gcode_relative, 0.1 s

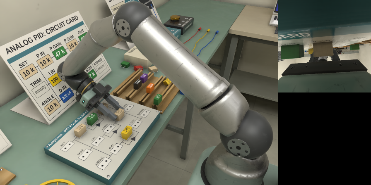R 445 -55 17, -86 0 -50, 0 -100 0, 36. Camera 51 510 587, 39 -72 -58, -88 -48 0

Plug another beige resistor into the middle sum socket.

G91 G1 X0.0 Y0.0 Z0.0 A0.0 B0.0 C0.0 S47.7
